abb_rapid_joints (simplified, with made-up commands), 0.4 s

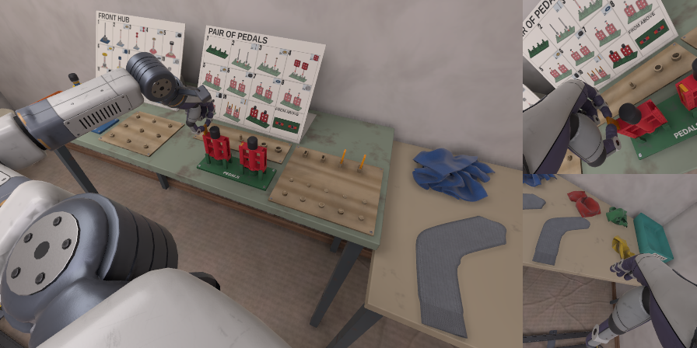R joints 62 101 -41 120 -89 71 -156, 426 -440 255, 0 0 -100, 100 0 0, 96, tips 15 -12 123, 21 106 124, 4 106 125, -13 107 122, -28 104 102. L joints 111 115 -106 114 67 -62 28, 381 591 115, 3 0 -100, -91 -42 -3, 3, tips 18 -33 106, 19 -58 108, 7 -44 67, -10 -42 59, -22 -41 54. Torso joints 677. Base. Head 47 46. Camera 105 59 533, 47 51 -72, 74 -68 0
T_ROB_R: MoveAbsJ [61.5,100.9,-40.7,120.2,-89.2,71.5,-155.9], v10, fine, tool0;
T_ROB_R: g_MoveTo 96.0;
T_ROB_R: Set_thumb [15.0,-12.0,123.1];
T_ROB_R: Set_index [21.1,105.7,124.2];
T_ROB_R: Set_middle [4.0,106.3,125.3];
T_ROB_R: Set_ring [-12.5,106.7,121.6];
T_ROB_R: Set_little [-28.1,104.4,102.2];
T_ROB_L: MoveAbsJ [111.2,114.7,-105.9,114.1,66.6,-61.7,28.5], v10, fine, tool0;
T_ROB_L: g_MoveTo 2.6;
T_ROB_L: Set_thumb [17.6,-33.3,106.1];
T_ROB_L: Set_index [18.6,-58.1,108.0];
T_ROB_L: Set_middle [6.8,-43.7,66.7];
T_ROB_L: Set_ring [-9.8,-41.5,58.8];
T_ROB_L: Set_little [-21.8,-41.1,53.6];
Set_torso [676.6];
Set_base [0.0,0.0,0.0];
Set_head [47.4,45.8];

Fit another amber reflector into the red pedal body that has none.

T_ROB_R: MoveAbsJ [61.5,100.9,-40.7,120.2,-89.2,71.4,-155.9], v10, fine, tool0;
T_ROB_R: Set_thumb [14.9,-12.0,123.1];
T_ROB_L: MoveAbsJ [110.5,114.8,-108.1,113.9,65.3,-59.0,29.4], v40, fine, tool0;
T_ROB_L: g_MoveTo 0.3;
T_ROB_L: Set_thumb [17.4,-34.7,105.1];
T_ROB_L: Set_index [19.3,-54.0,105.9];
T_ROB_L: Set_middle [6.8,-43.7,66.6];
T_ROB_L: Set_ring [-9.9,-41.6,58.5];
T_ROB_L: Set_little [-21.4,-41.1,53.6];
